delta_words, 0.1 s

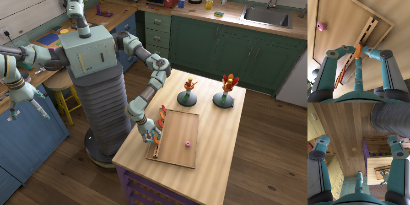R -528 645 562, 0 100 0, 87 0 49, 142, tips 0 -82 147, 71 41 147, -71 41 147. L 2 921 598, 41 91 -10, -64 21 -74, 25, tips 0 20 147, 18 -10 147, -18 -11 147. Base. Camera 991, 0 73 69, 100 0 0

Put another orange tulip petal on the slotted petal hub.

R right 0 L right 0 tipaway 0 close 10t500495500i495502500m504503500 B500500500
